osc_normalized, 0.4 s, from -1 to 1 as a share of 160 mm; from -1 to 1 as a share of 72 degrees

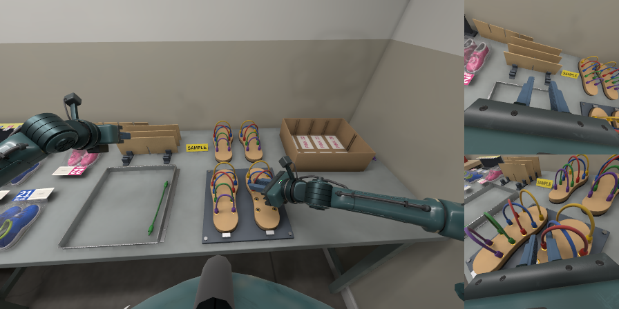R 494 -108 71, 61 61 -50, 71 -70 1, 18. L 591 306 216, 80 -7 -60, -5 -100 5, 31. Base. Camera 113 -6 540, 75 -5 -66, -7 -100 0

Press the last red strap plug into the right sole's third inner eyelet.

[-0.008, -0.004, 0.012, 0.000, 0.000, 0.000, 0.67, 0.000, 0.000, 0.000, 0.000, 0.000, 0.000, 0.45, 0.000, 0.000, 0.000]
